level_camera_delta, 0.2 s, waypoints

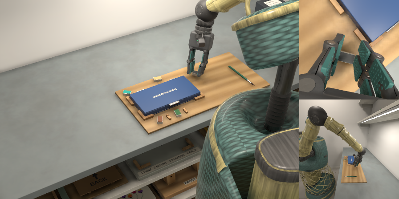R 173 1014 1392, -14 94 -30, -90 0 43, 29. Camera 1827, 0 64 77, 100 1 0

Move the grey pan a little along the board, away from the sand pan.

R500511500500500500491
